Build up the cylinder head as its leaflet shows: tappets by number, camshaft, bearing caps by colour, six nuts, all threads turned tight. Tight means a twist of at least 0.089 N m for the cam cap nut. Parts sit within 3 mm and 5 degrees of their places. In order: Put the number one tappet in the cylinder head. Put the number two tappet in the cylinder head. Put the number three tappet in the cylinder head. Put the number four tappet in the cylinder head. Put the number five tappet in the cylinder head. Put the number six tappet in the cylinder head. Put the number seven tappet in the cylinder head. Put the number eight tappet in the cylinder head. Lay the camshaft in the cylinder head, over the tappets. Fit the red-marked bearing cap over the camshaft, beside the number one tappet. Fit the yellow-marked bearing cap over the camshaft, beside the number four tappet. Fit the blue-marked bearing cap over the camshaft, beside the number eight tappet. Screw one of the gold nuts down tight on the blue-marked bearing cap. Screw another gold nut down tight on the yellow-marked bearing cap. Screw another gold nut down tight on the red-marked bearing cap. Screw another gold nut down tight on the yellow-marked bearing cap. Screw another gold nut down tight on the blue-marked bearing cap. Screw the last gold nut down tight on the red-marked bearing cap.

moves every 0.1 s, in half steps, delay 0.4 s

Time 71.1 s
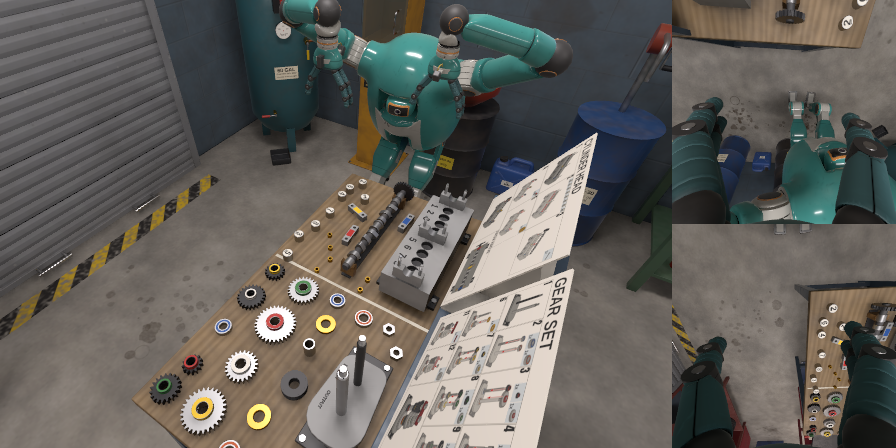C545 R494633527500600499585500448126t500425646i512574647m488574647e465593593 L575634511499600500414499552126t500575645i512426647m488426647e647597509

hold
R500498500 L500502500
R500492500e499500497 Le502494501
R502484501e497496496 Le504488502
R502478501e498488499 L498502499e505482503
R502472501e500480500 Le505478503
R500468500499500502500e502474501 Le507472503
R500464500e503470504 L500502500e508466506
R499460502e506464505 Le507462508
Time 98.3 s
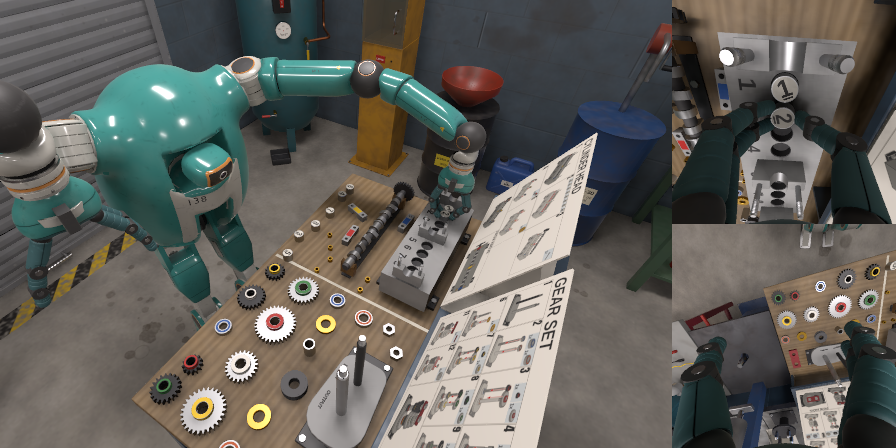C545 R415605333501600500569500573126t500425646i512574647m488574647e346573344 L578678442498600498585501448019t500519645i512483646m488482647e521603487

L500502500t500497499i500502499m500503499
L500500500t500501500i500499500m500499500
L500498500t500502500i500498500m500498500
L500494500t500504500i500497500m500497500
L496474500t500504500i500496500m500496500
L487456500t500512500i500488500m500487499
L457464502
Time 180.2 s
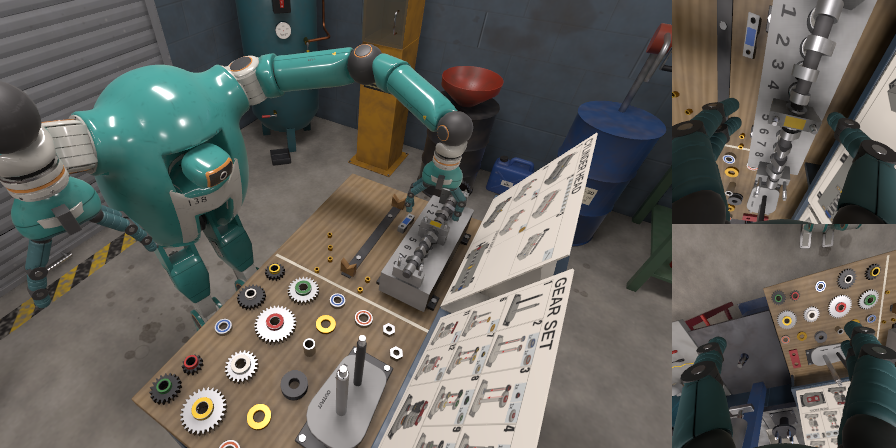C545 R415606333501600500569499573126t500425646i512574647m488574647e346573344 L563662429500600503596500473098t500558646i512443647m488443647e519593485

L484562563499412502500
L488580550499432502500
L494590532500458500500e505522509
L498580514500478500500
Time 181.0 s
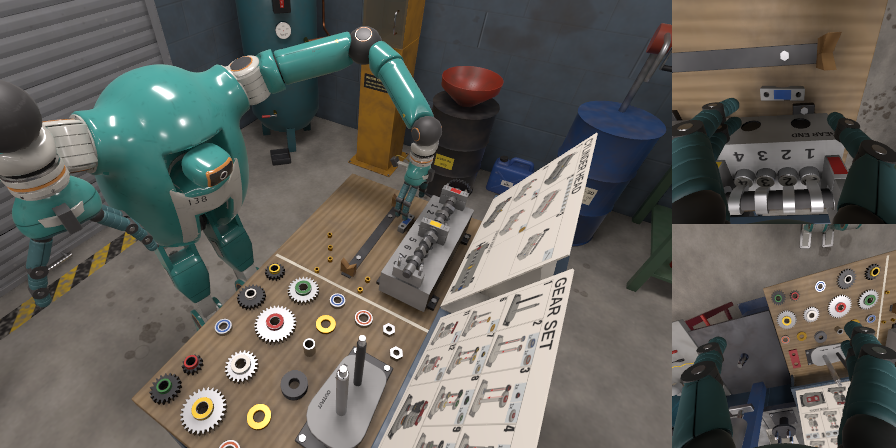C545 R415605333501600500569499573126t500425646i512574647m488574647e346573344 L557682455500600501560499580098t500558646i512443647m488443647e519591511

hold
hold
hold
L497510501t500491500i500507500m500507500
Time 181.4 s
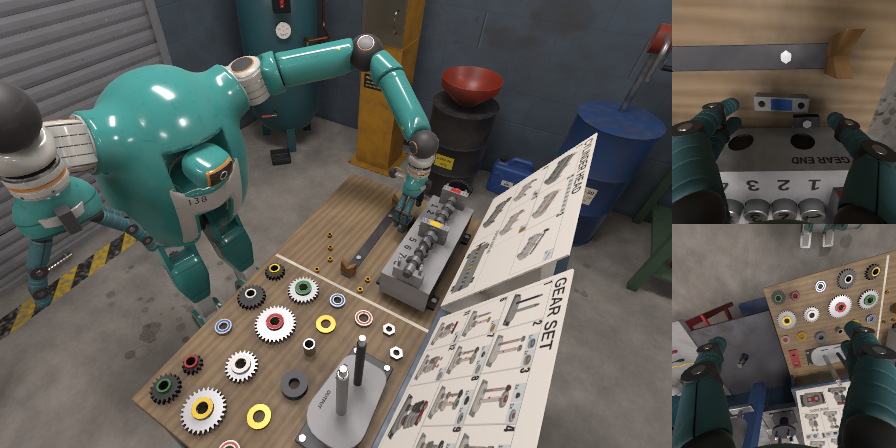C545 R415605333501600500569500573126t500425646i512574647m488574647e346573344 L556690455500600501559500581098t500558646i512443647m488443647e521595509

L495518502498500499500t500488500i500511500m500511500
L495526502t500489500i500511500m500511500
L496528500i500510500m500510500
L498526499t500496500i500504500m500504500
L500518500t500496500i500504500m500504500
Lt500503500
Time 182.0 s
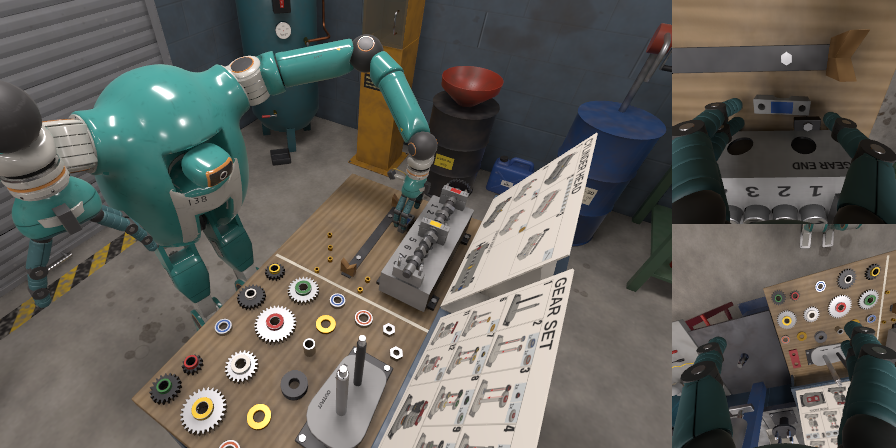C545 R415605333501600500569500573126t500425646i512574647m488574647e346573344 L556692455500600500559500581085t500551646i512449647m488449647e521595509

Lt500498500i500507499m500508499
L500500500t500491500i500511499m500512499
Lt500487499i500512499m500512499
Lt500485499i500512499m500512499
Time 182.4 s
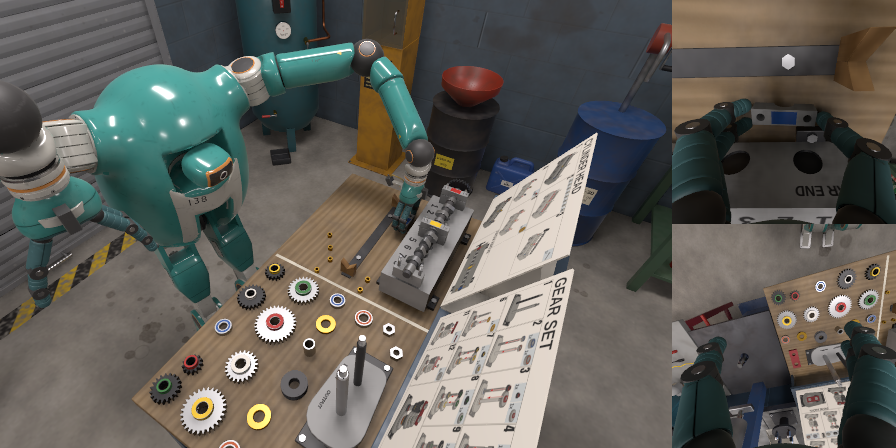C545 R415606333501600500569500573126t500425646i512574647m488574647e346573344 L555697455500600500559500581071t500544646i512457647m488457647e521598508

Lt500487499i500510499m500510499
Lt500490499i500508499m500509499
Lt500492499i500506499m500507499
Lt500493500i500505500m500506500
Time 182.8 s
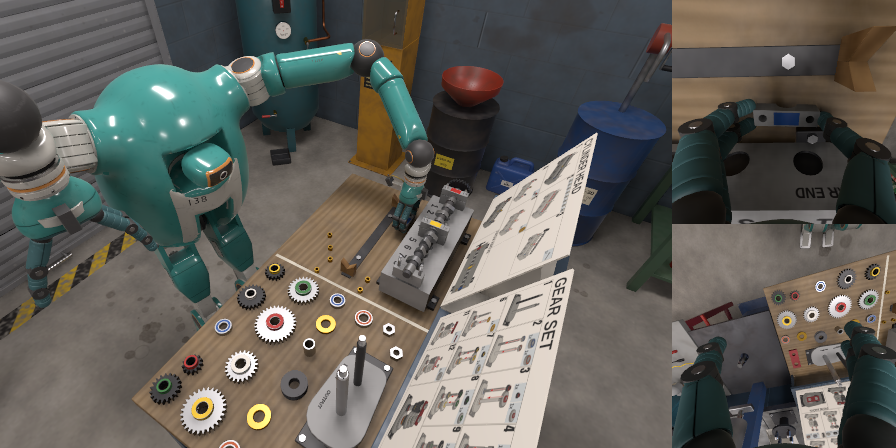C545 R415605333501600500569500573126t500425646i512574647m488574647e346573344 L555697455500600500559500581067t500546646i512462647m488461647e521598508

L500496500t500494500m500505500
L500476500t500495500i500504500
L500452500
L498428495500504500500t500493499
L496414489500508500500i500505499
L495406478500514500500
L494406466502522501500e492464489
L491412447502534501500t500495500e495468469
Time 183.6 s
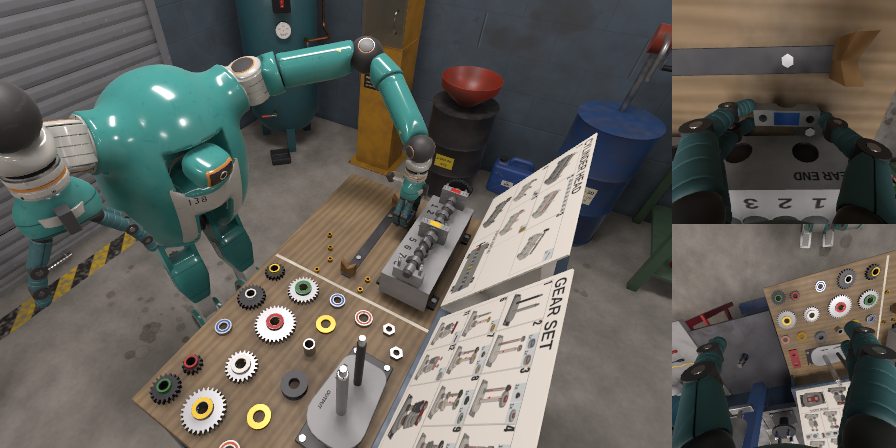C545 R415605333501600500569500573126t500425646i512574647m488574647e346573344 L555692455501600500559500581068t500546646i512461647m488461647e521595510

L488422431500546500500i500504500m500504499e499476451
L486434412500556500500t500496500e498482433
L483450399500564500500i500503500
L480466387500572500500m500504500
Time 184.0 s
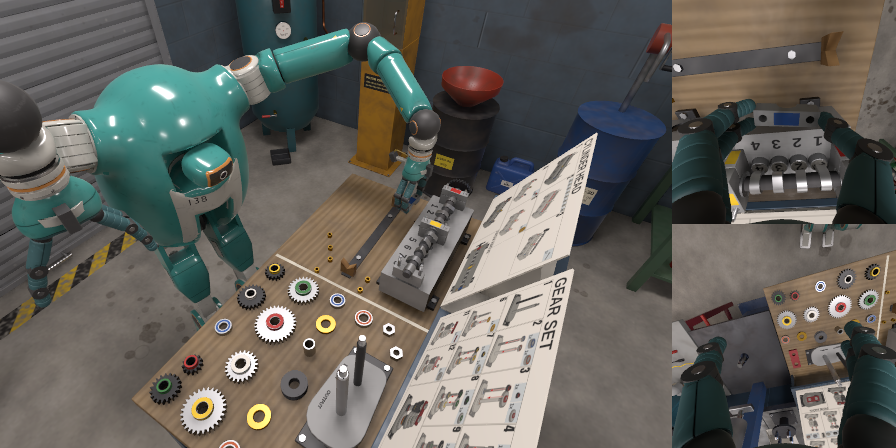C545 R415605333501600500569500573126t500425646i512574647m488574647e346573344 L555672451501600500567500574068t500546645i512461647m488461647e519588511

L481478381500578500500t500495500i500504500
L481486376500580500500
L480488378498578499500t500494500
L481492385498574499500
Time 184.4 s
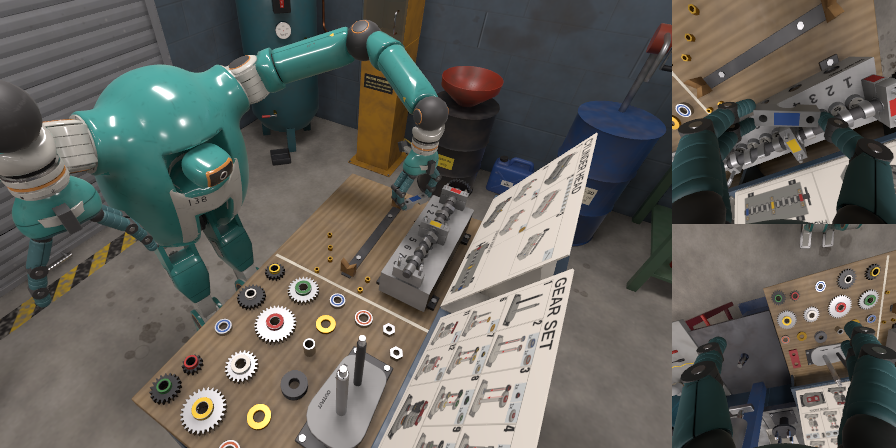C545 R415605333501600500569500573126t500425646i512574647m488574647e346573344 L552657432500600500591500541068t500546645i512461647m488461646e518584497

L484494398498566499500t500495500
L487510428498548499500
L494528460498528499500
L500526485501512498500
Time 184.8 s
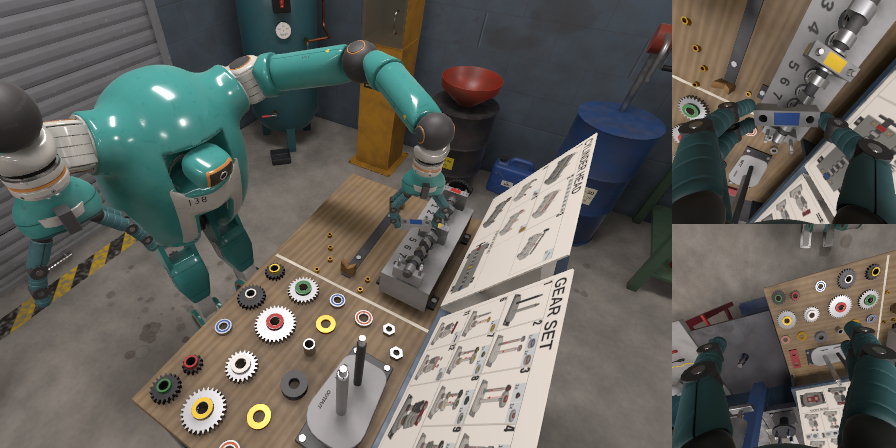C545 R415605333501600500569500573126t500425646i512574647m488574647e346573344 L548654405500600500599500483068t500546645i512461647m488461647e515588472

hold
L502500501498500499500
hold
hold
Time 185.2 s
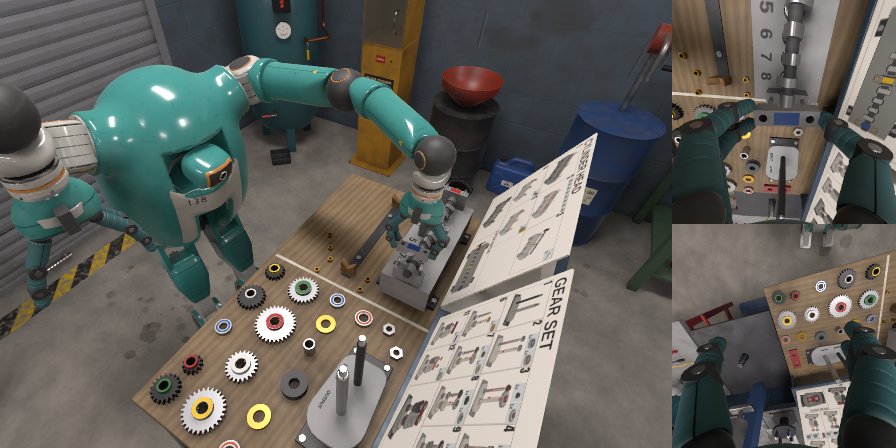C545 R415606333501600500569500573126t500425646i512574647m488574647e346573344 L545656389500600500586500448068t500546645i512461647m488461647e506596453

hold
hold
L498508499502502501500
L496516498503504499500
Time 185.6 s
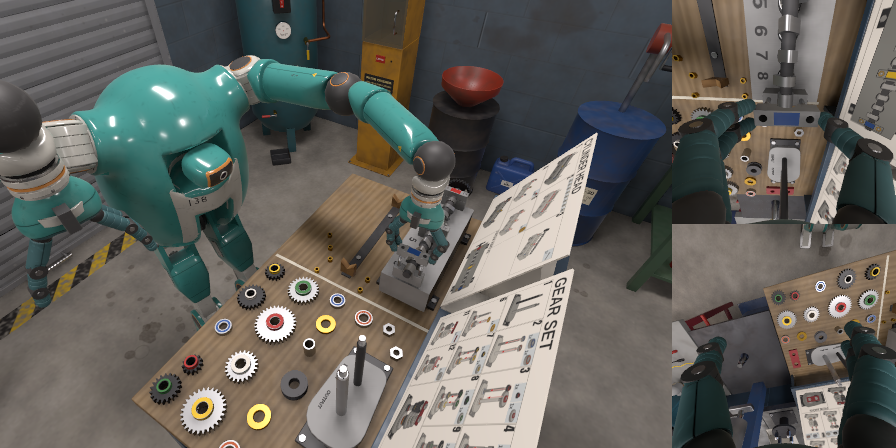C545 R415605333501600500569500573126t500425646i512574647m488574647e346573344 L545657388500600500585500447068t500546645i512461647m488461647e506597452

L496520498
L500518500
L502524501
L500528500
L498530499
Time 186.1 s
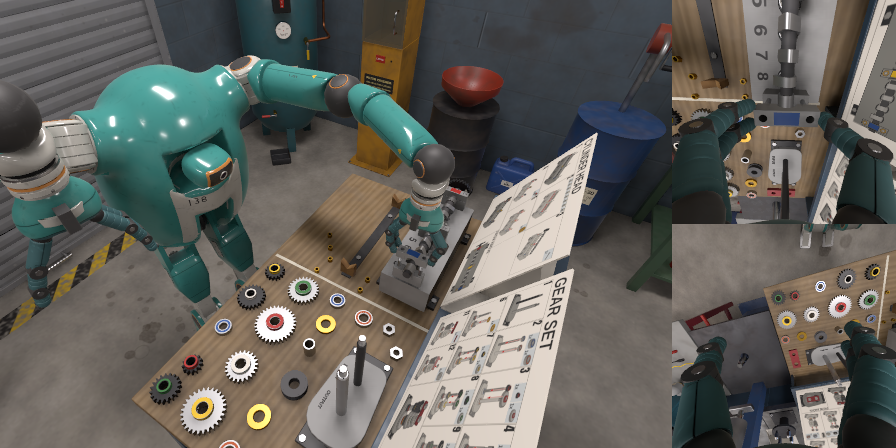C545 R415605333501600500569500573126t500425646i512574647m488574647e346573344 L545659388500600501584500446068t500546645i512461647m488461647e506598452

L500528500
L500518500
hold
hold
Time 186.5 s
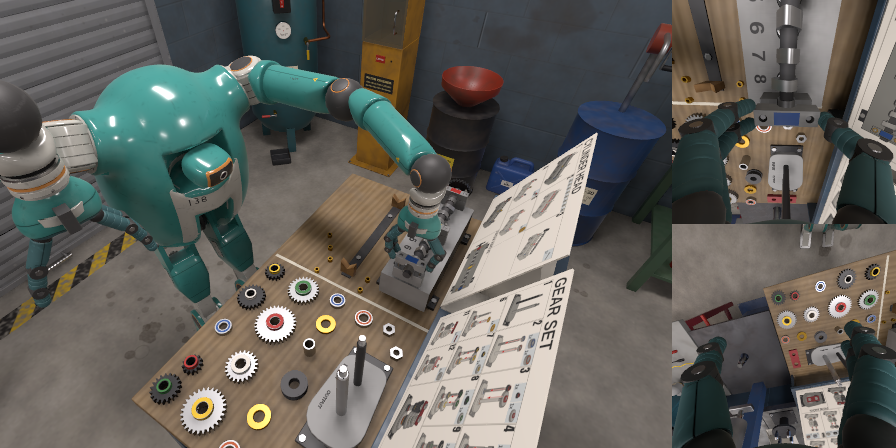C545 R415605333501600500569500573126t500425646i512574647m488574647e346573344 L545664388500600501584500445068t500546645i512461647m488461647e506600452

hold
Lt500497500i500502500m500502500
L500500500t500501500i500501500m500501500
Lt500502500i500498500m500498500
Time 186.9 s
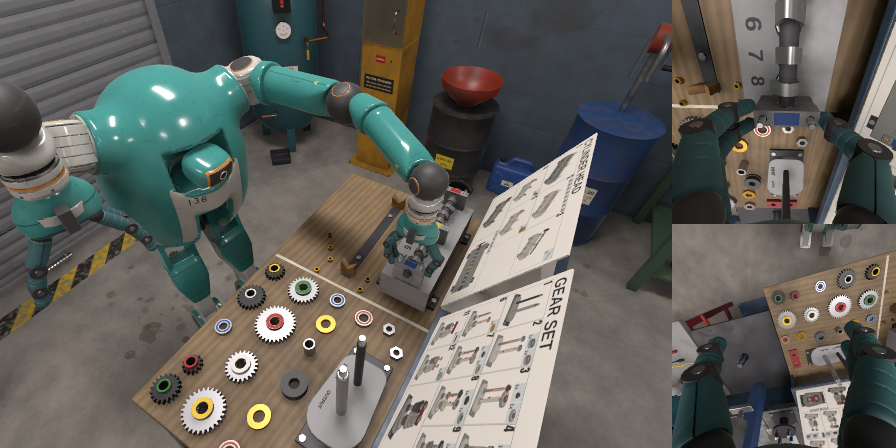C545 R415605333501600500569500573126t500425646i512574647m488574647e346573344 L545668388501600501584500445068t500546645i512461647m488461647e507602452

Lt500503500i500497500m500497500
Lt500503500i500495500m500495500
Lt500505500i500491500m500492500
Lt500501500i500493500m500493500
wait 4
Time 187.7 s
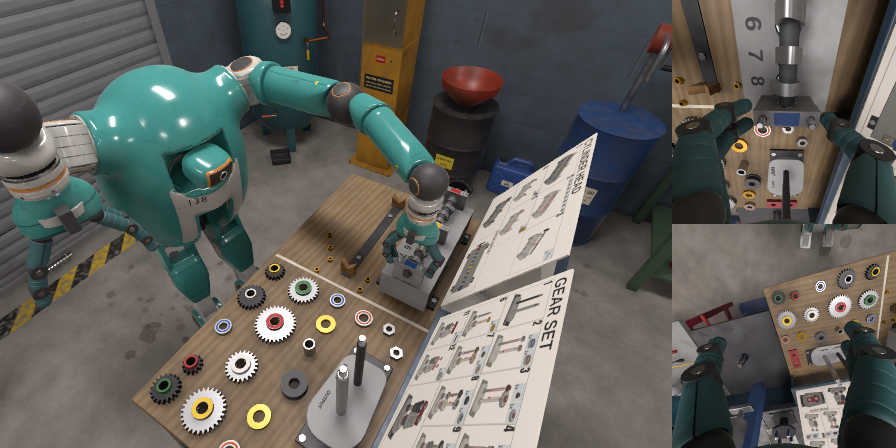C545 R415605333501600500569500573126t500425646i512574647m488574647e346573344 L545668388500600501584500445078t500551645i512456647m488456647e507602452

L500498500
L500492500
L500484500
L500476500
L500472500
L500474500
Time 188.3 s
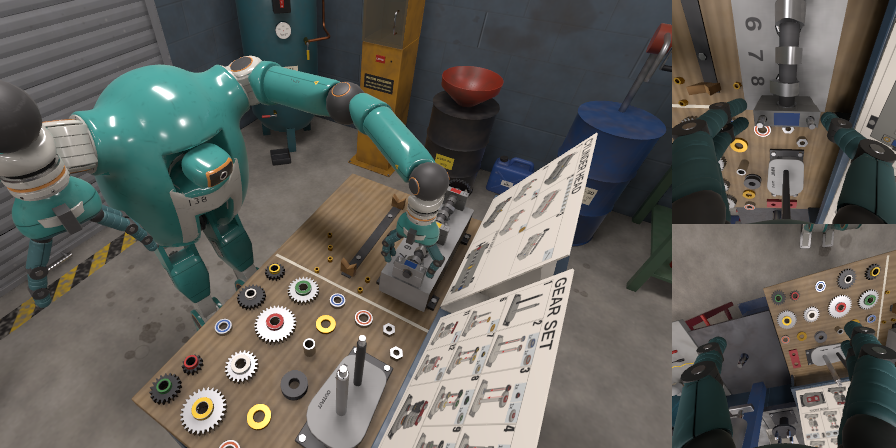C545 R415605333501600500569500573126t500425646i512574647m488574647e346573344 L545668388501600501584500445082t500551645i512452647m488451647e507602452

L498480499
L498488499
hold
hold
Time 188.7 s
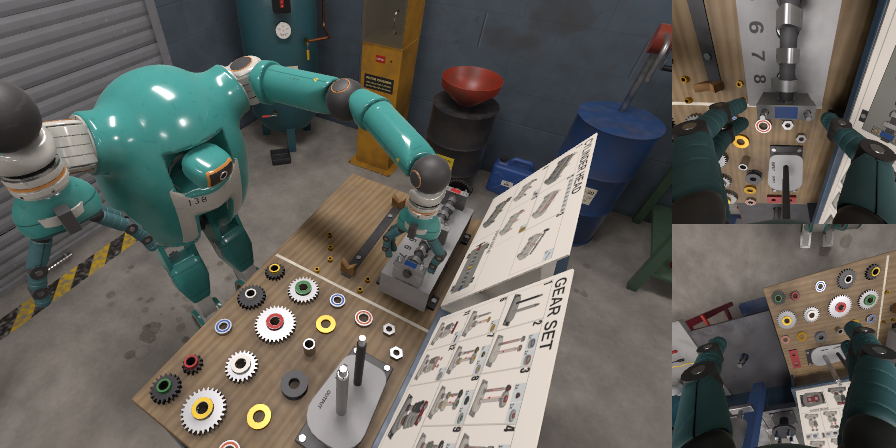C545 R415605333501600500569500573126t500425646i512574647m488574647e346573344 L545663388501600501584500445082t500551645i512452647m488451647e506600452

hold
L494482504502510501500t500489500i500508500m500508500
L484468510500522500500t500486500i500511500m500512500
L470484521500544500500t500488500i500511500m500512500
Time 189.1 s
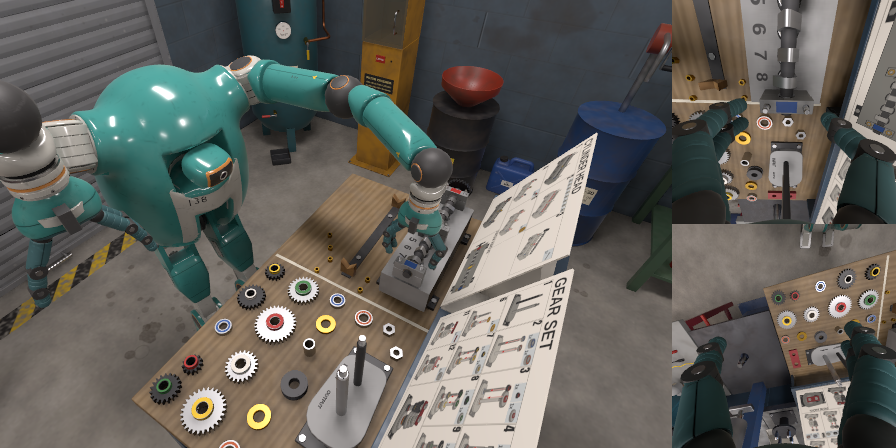C545 R415605333501600500569500573126t500425646i512574647m488574647e346573344 L545660388500600501584500445082t500551645i512452647m488451647e506598452

L455514534499564502500t500489500i500512500m500512500
L446536539499578502500t500489500i500512500m500512500e533484566
L440552543499588502500t500496500i500504500m500503500
L443570537499578502500t500495499i500504499m500504499
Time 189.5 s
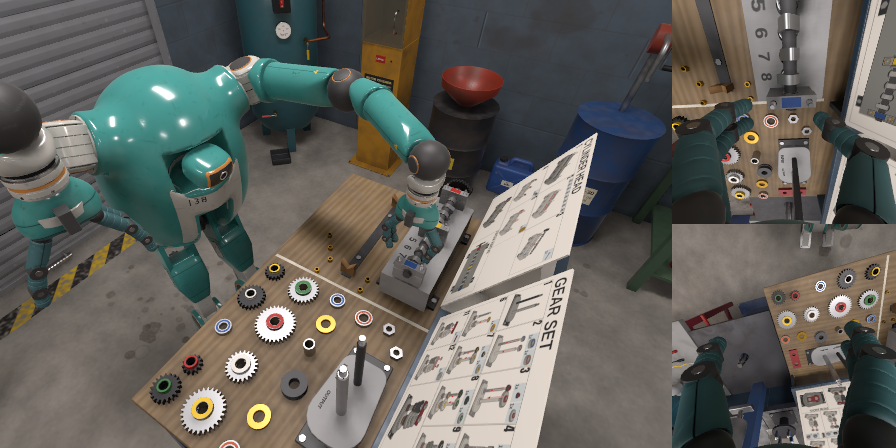C545 R415605333501600500569499573126t500425646i512574647m488574647e346573344 L542656389501600501576500436063t500540645i512459647m488460647e507595454

L459586527500558500500t500496500i500505500m500505500
L475592517500538500500t500496499i500504499m500504499
L486592511499520502500t500491498i500508498m500508498
L493580506499510502500t500499500i500502500m500501500
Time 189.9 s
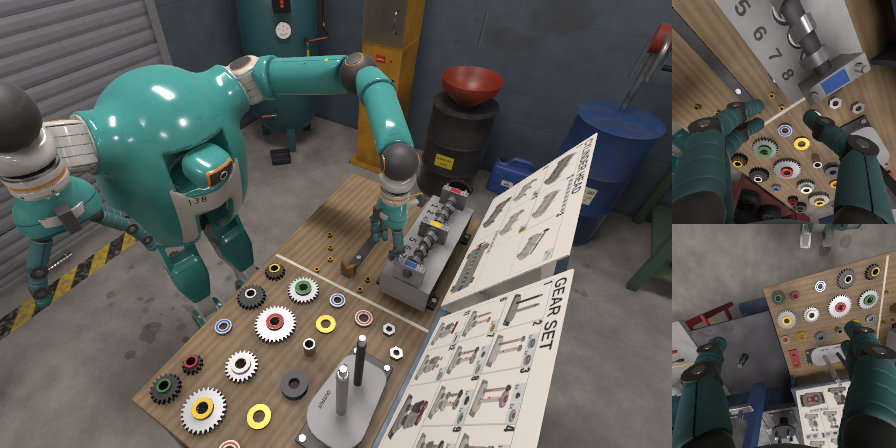C545 R415605333501600500569499573126t500425646i512574647m488574647e346573344 L530665398500600500526500403044t500530645i512469647m488469647e514592468

L497562501t500495499i500505499m500504499
L500536500t500503501i500499501m500499501
L500516500t500503501
hold
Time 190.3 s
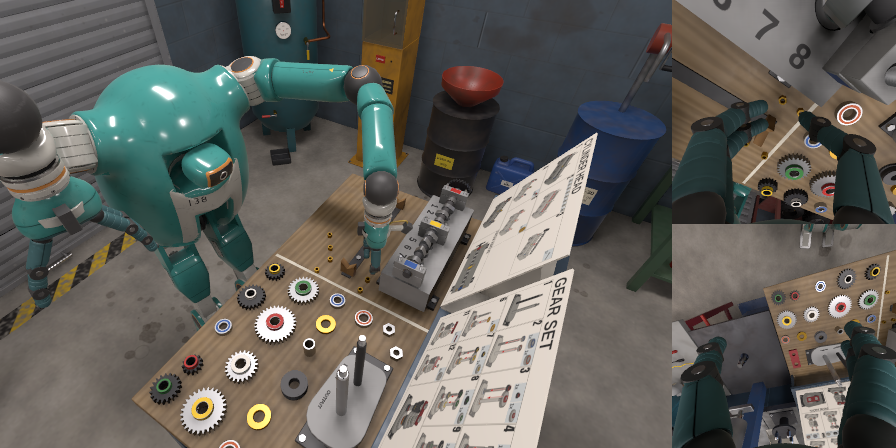C545 R415606333501600500569499573126t500425646i512574647m488574647e346573344 L524685401500600500501500400030t500523644i512476646m488476645e517600472

hold
Li500499500
hold
hold
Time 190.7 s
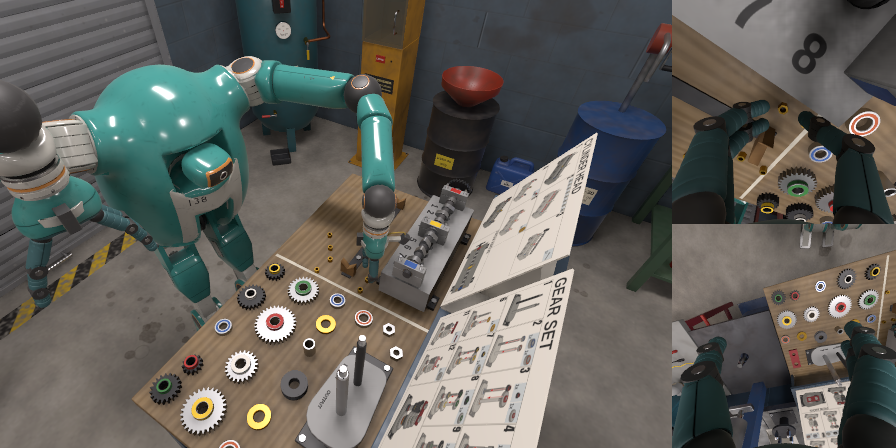C545 R415605333501600500569500573126t500425646i512574647m488574647e346573344 L524692401500600500500500400032t500525645i512476646m488476646e517606470

L499508497
L498518495
L498528495
L499530497
L500524500
L500514500
L500508500
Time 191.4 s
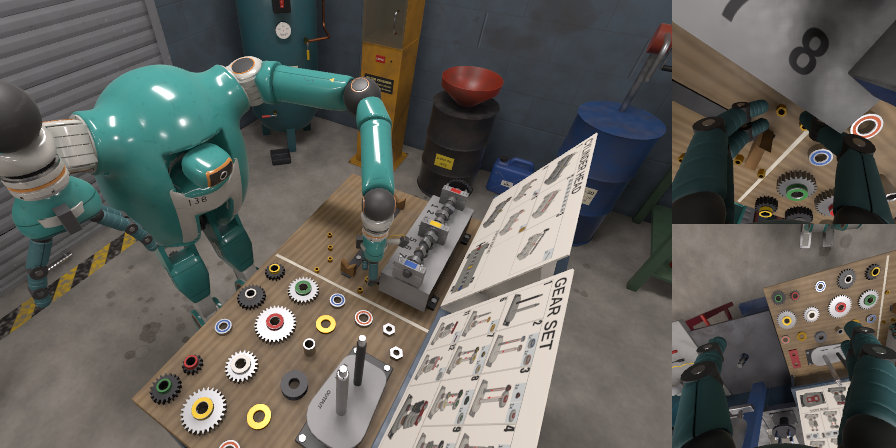C545 R415605333501600500569500573126t500425646i512574647m488574647e346573344 L524694401500600500500500400034t500526645i512475646m488475646e517607470

hold
hold
L497500501
L496500503
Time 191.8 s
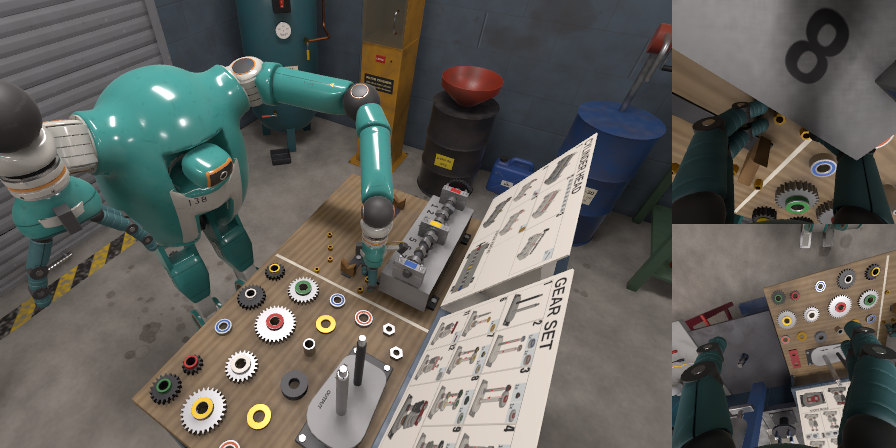C545 R415605333501600500569500573126t500425646i512574647m488574647e346573344 L524699401500600500500500400034t500526645i512475646m488475646e517610468

hold
L499500502
hold
hold
hold
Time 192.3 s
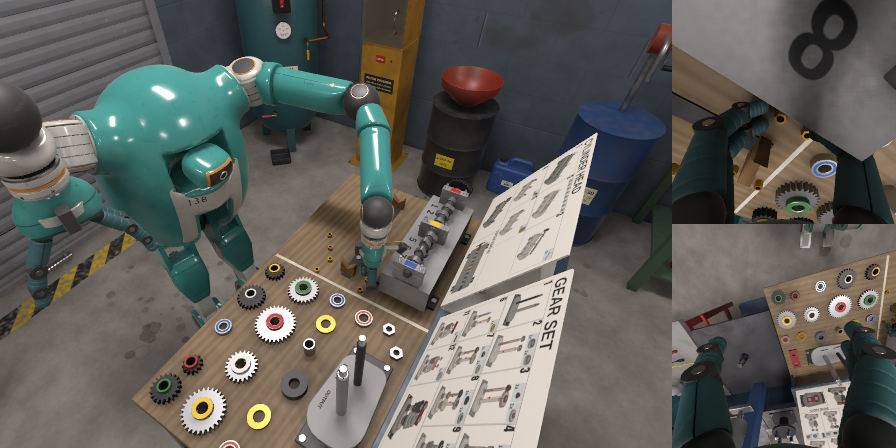C545 R415605333501600500569500573126t500425646i512574647m488574647e346573344 L524699401500600500500500400034t500526645i512475646m488475646e517610469

Lt500496500i500504500m500504500
L500502500
Lt500496500i500504500m500504500
Lt500496500i500504500m500504500
Lt500496500i500504500m500504500
Lt500496500i500504500m500504500
Lt500496500i500504500m500504500
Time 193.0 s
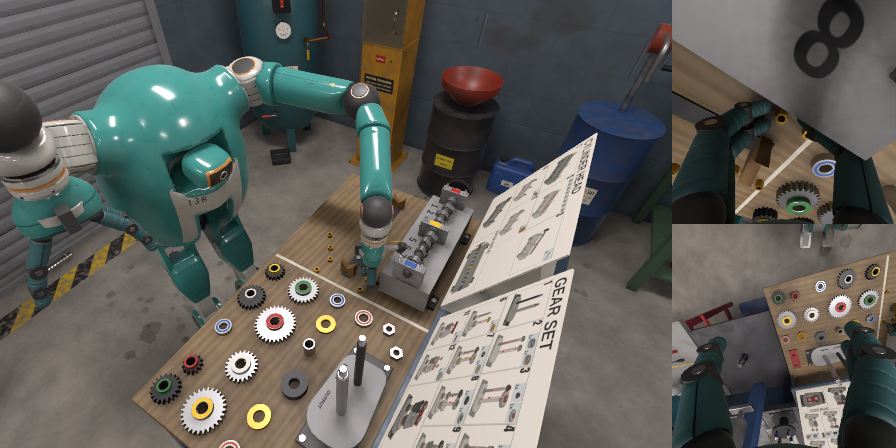C545 R415605333501600500569500573126t500425646i512574647m488574647e346573344 L524699401500600500500500400028t500523645i512478646m488478646e517610469

Lt500496500i500504500m500504500
Lt500496500i500504500m500504500
Lt500496500i500504500m500504500
Lt500496500i500504500m500504500
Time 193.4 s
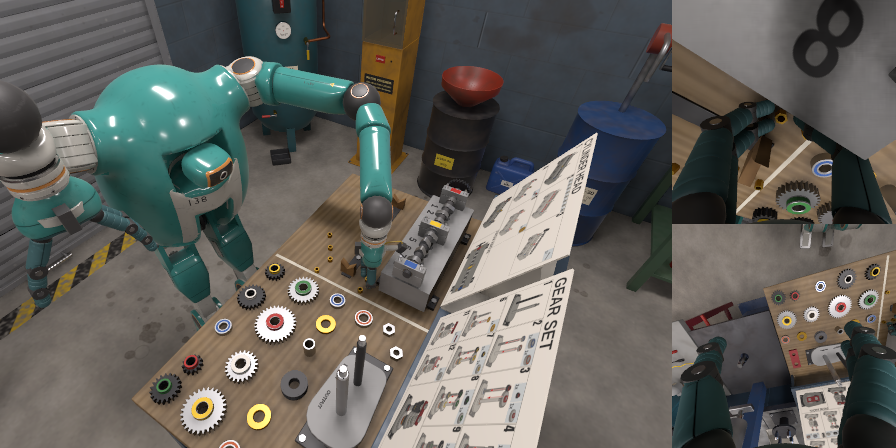C545 R415605333501600500569500573126t500425646i512574647m488574647e346573344 L523699401500600500500500400019t500519645i512482646m488483646e517610469

Lt500496500i500504500m500504500
Lt500496500i500504500m500505500
Lt500496500i500504500m500505500
Lt500501500i500499500m500505500
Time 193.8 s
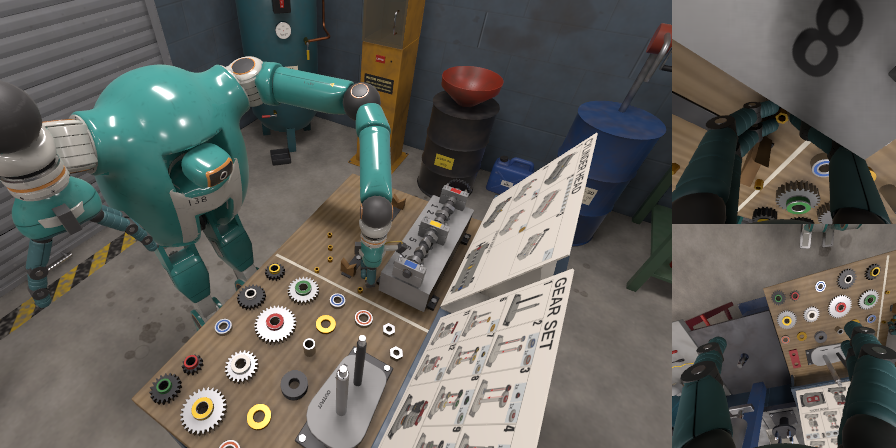C545 R415606333501600500569500573126t500425646i512574647m488574647e346573344 L523699401500600500500500400010t500514645i512487646m488487646e517610469

Lt500499500i500501500m500501500
Lt500496498i500503498m500502498
Lt500492497i500506498m500504498
Lt500491496i500507497m500505497
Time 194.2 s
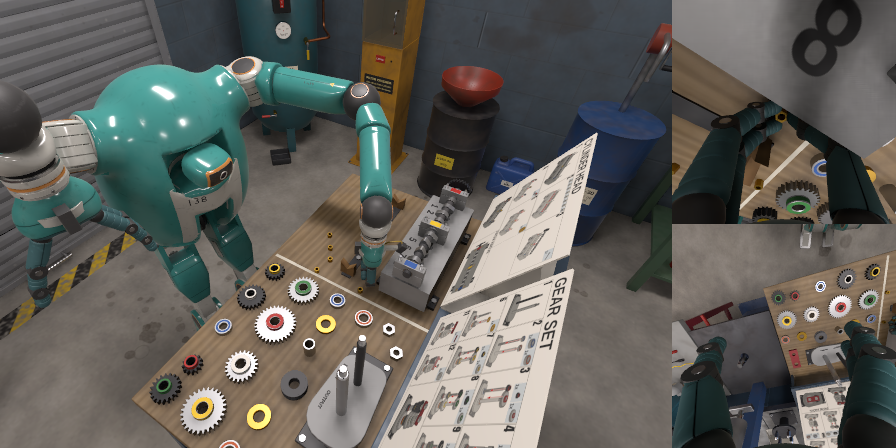C545 R415605333501600500569500573126t500425646i512574647m488574647e346573344 L523699401500600500500500400004t500512646i512490647m488491647e517610469

Lm500505498
hold
Li500506498
hold
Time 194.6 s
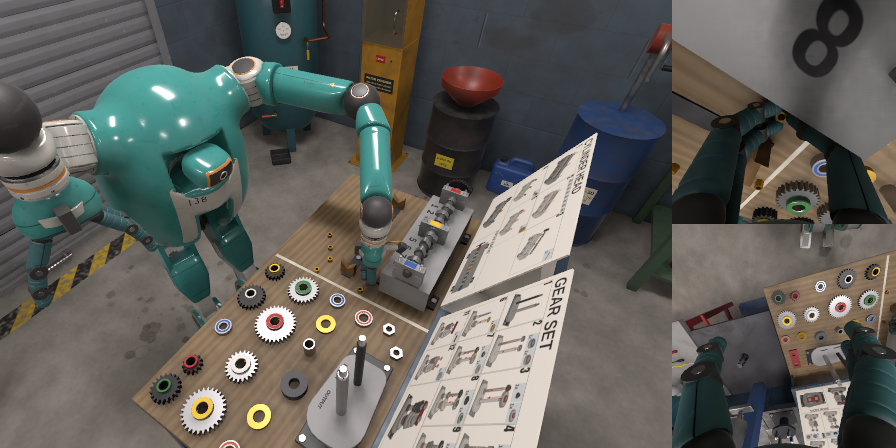C545 R415606333501600500569500573126t500425646i512574647m488574647e346573344 L523699401500600500500500400002t500511645i512490646m488492646e517610469

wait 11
L500490500
L500472500
L500446500e499462506
L500426500e500452509
L501414498501496498500
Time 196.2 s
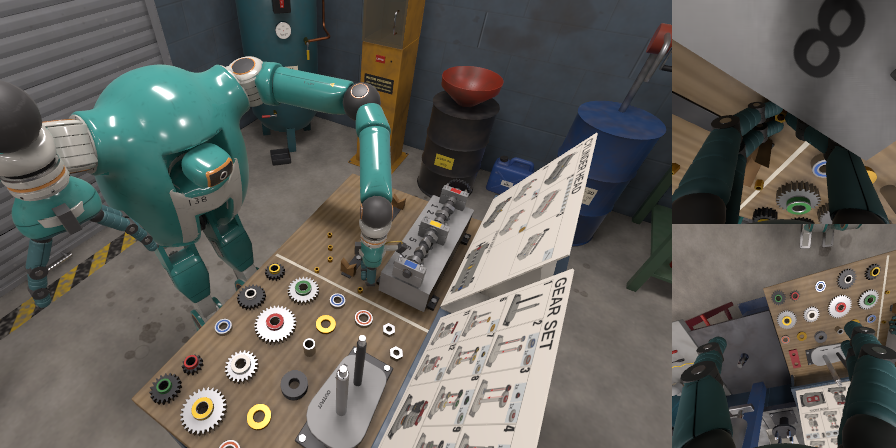C545 R415605333501600500569500573126t500425646i512574647m488574647e346573344 L523699401500600500500500400001t500510645i512491646m488493646e517610469

L500416500502488501500
L507414494500462500500
L514428493500428500500
L518444491502408501500
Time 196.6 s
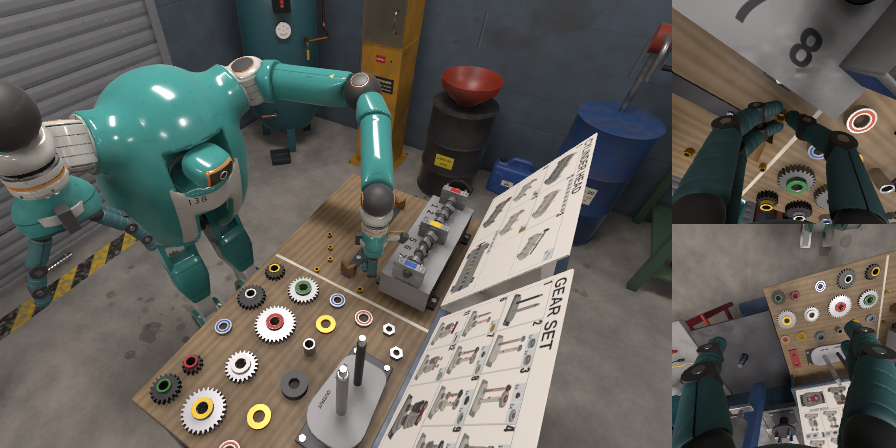C545 R415605333501600500569500573126t500425646i512574647m488574647e346573344 L524688401500600500500500400001t500510645i512490646m488492646e517603471

L519460487502400501500
L519472487500398500500
L519478487501398498500e488482483
L521482488501398498500e485482480
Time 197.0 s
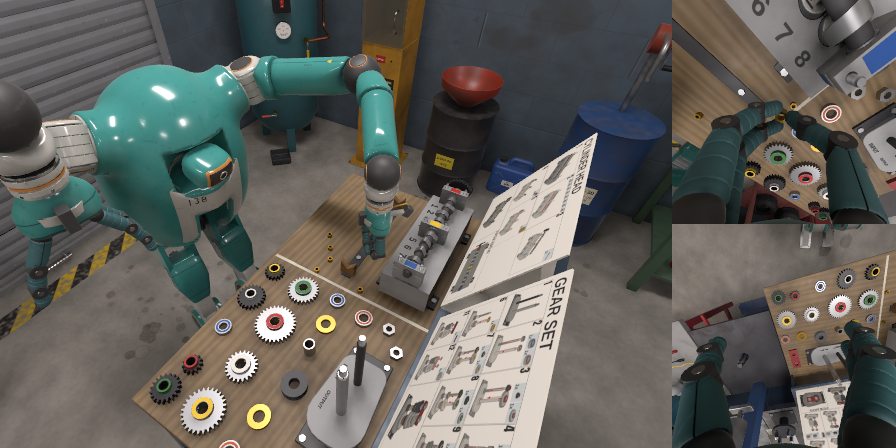C545 R415605333501600500569500573126t500425646i512574647m488574647e346573344 L525671400500600500530500405001t500510645i512490646m488492646e516594472

L519486487500400500500
L519486487500398500500
L518490489502398501500
L521488488500398500500
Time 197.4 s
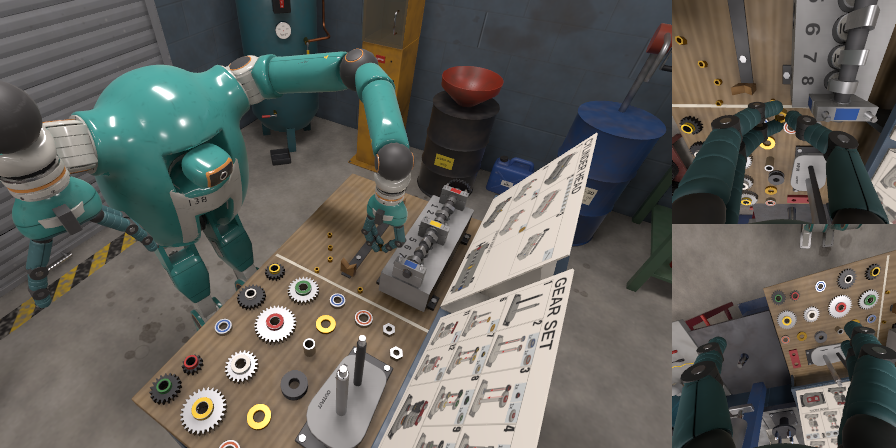C545 R415606333501600500569500573126t500425646i512574647m488574647e346573343 L530663397500600500588500452001t500510645i512490646m488492646e514590469

L521488488501400498500
L518490489501402498500
L517490488500406500500
L515494492500420500500
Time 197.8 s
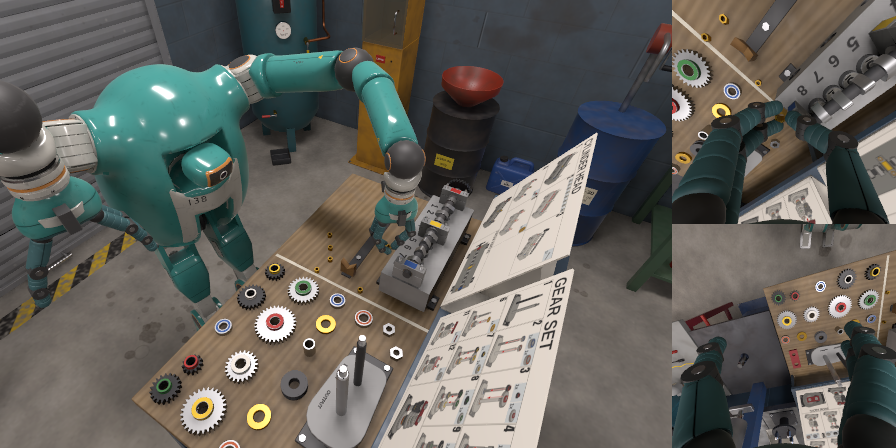C545 R415606333501600500569500573126t500425646i512574647m488574647e346573344 L534660395500600500596500527001t500510645i512490646m488492646e511588465

L511500494500440500500
L506504496500462500500
L504504497
hold
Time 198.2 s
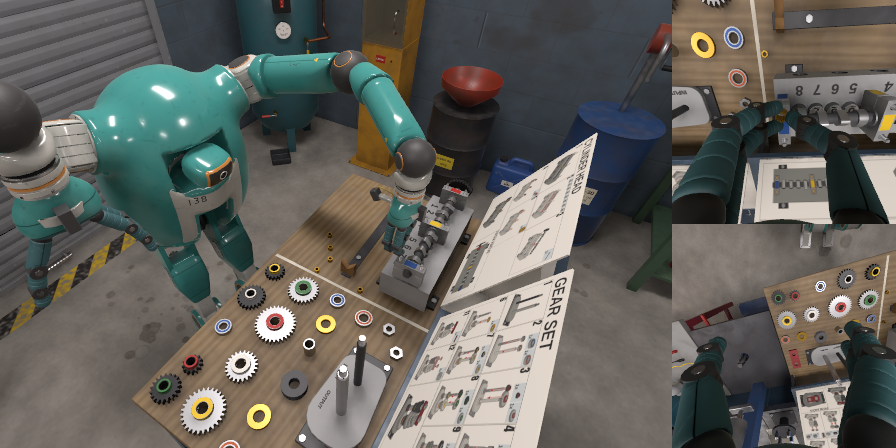C545 R415605333501600500569500573126t500425646i512574647m488574647e346573344 L538658392500600500553500585001t500510645i512490646m488492646e509588460

L500500500
L500500500500500500500
hold
hold
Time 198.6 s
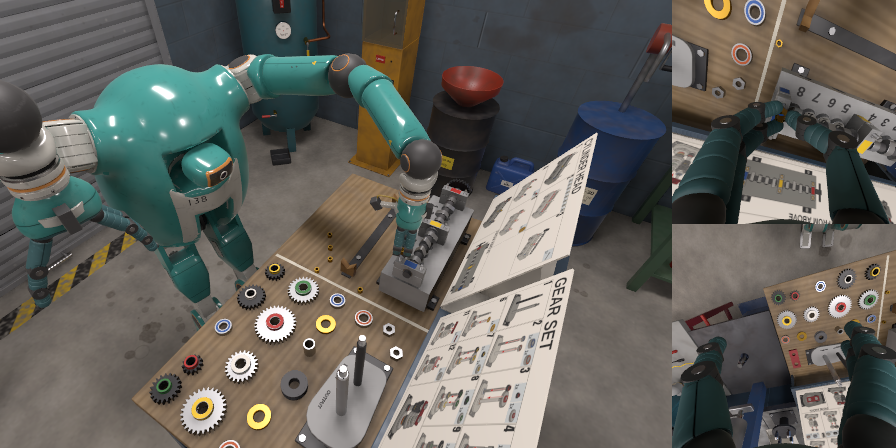C545 R415605333501600500569500573126t500425646i512574647m488574647e346573344 L540658391500600500525500597001t500510645i512490646m488492646e508589458

hold
L499506502496466500500
L498514504491438500500
L497516505494452499500
L499516502496478500500
L500516500
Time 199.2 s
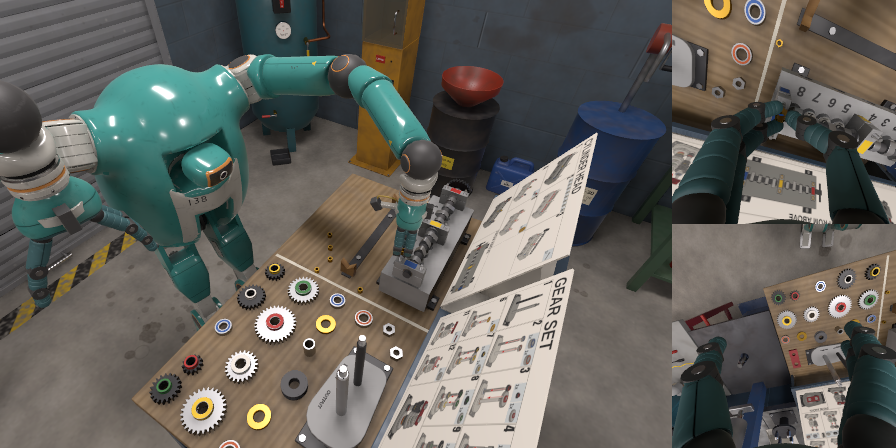C545 R415605333501600500569500573126t500425646i512574647m488574647e346573344 L540658391500600500522500598001t500510645i512490646m488492646e508589458

L500516500500506500500
L503510499500550500500
L503502499500594500500
L503500499500614500500
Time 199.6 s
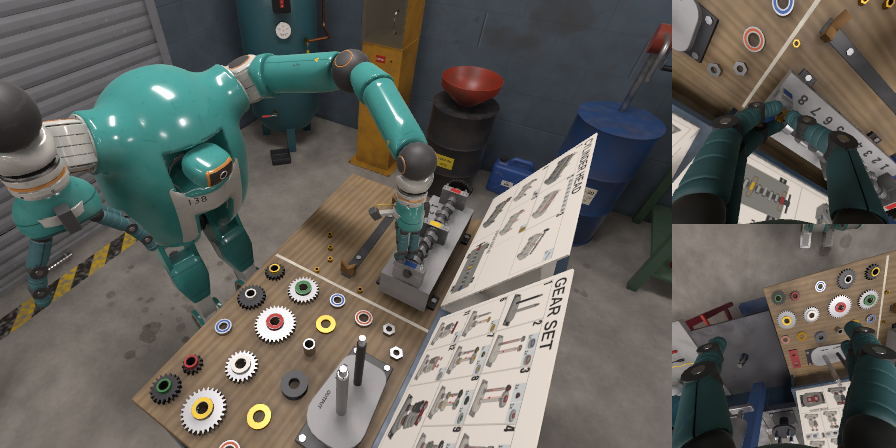C545 R415605333501600500569499573126t500425646i512574647m488574647e346573344 L540662392501600495492505600001t500510645i512490646m488492646e509588462

L504500497500618500500t500494498i500507497
L502500496501618498500e496512485
L501500498501620498500
L501500498500618500500
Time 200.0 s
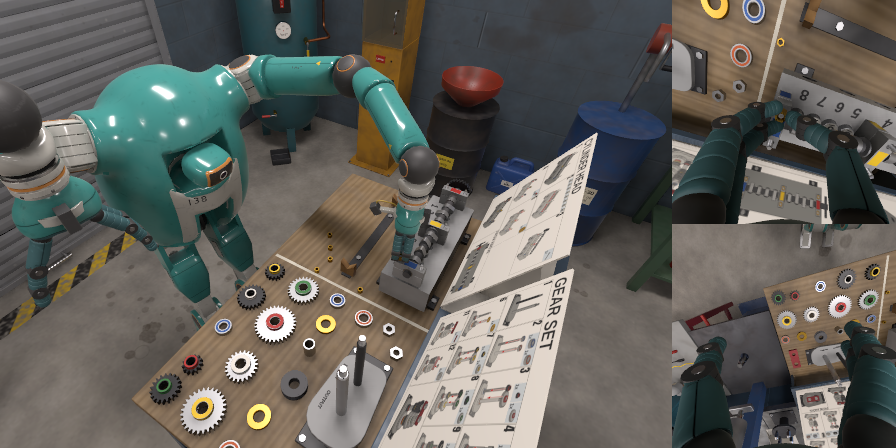C545 R415605333501600500569500573126t500425646i512574647m488574647e346573344 L540664392499600496538505592001t500510645i512490646m488493646e510591462

L501500498498618499500
L499500497498620499500
L498500499499620497500
L498500499499618497500
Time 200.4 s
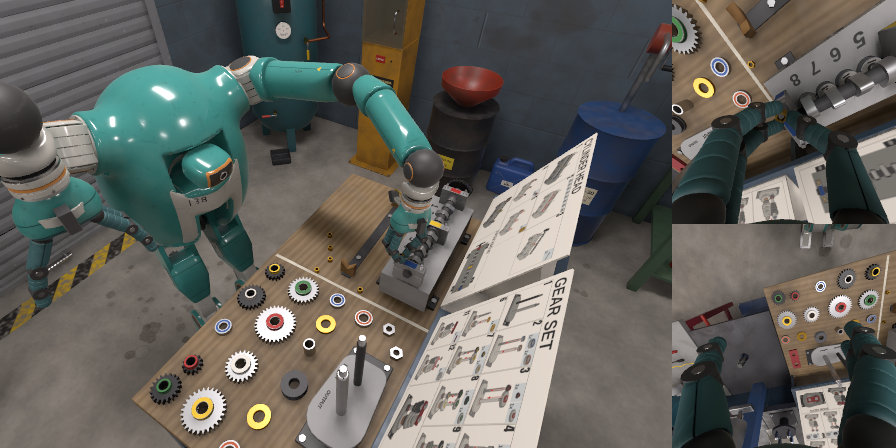C545 R415606333501600500569500573126t500425646i512574647m488574647e346573343 L540664391497600499596503528001t500510645i512491646m488493646e510594459

L498500499498618499500
L500498500498618499500
L499498502498618499500
L499500502498618499500
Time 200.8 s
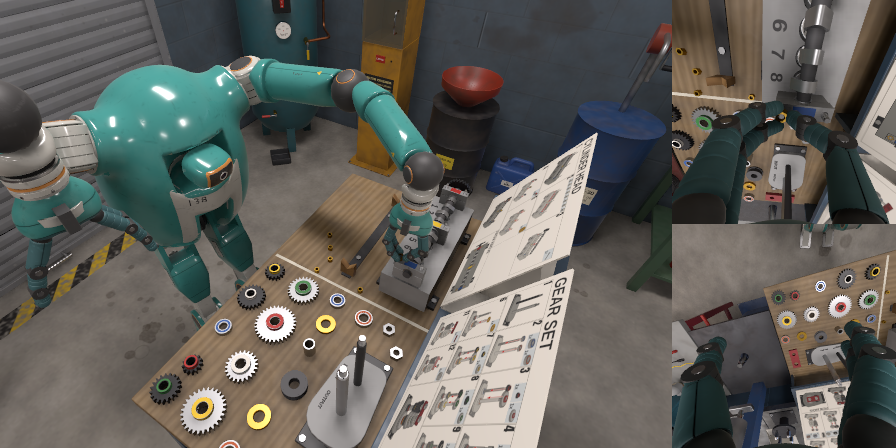C545 R415605333501600500569499573126t500425646i512574647m488574647e346573343 L540664390498600501581502442001t500510645i512491646m488493646e509597457

L499500502498618499500e502496505
L501498503497618501500
L501498503497618501500
L501498503498618499500t500492497
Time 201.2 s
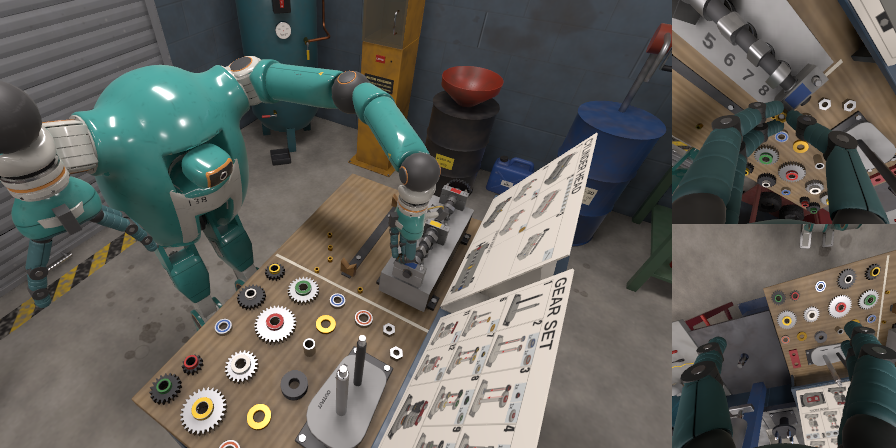C545 R415606333501600500569499573126t500425646i512574647m488574647e346573343 L539664390500600502506502400001t500511645i512491646m488493646e510598457

L501498503498620499500
L501498503499618502500
L503498504499618502500
L503498504499620502500
